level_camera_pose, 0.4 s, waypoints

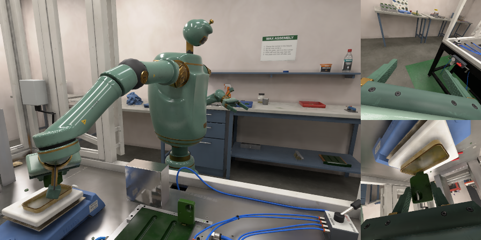R -359 281 552, -48 64 60, -78 0 -63, 46. L 396 237 1371, 57 34 -74, -80 3 -60, 110. Base. Camera 459, 0 22 98, 100 0 0
R410570388452564560422500437046 L599559593557534426420503440110 B500500500

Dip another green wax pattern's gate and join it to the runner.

R410576388452564559423501437036
